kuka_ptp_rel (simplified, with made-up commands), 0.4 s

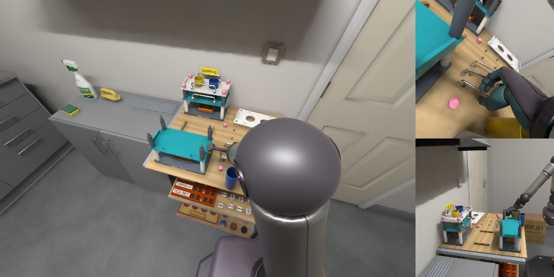R joints -61 24 -34 124 -70 8 102, 463 183 888, 3 0 -100, 100 -2 4, 16, tips 15 31 124, 24 62 125, 6 62 125, -10 40 67, -21 39 60. Torso joints 633. Base. Camera 17 177 1517, 64 19 -75, 28 -96 0

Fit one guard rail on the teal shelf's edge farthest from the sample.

GRIP(0.8)
SET_thumb({thumb_x 0.1, thumb_y 3.5, thumb_z 0.0})
SET_index({index_x 0.1, index_y -5.1, index_z 0.1})
SET_middle({middle_x 0.0, middle_y -5.0, middle_z 0.1})
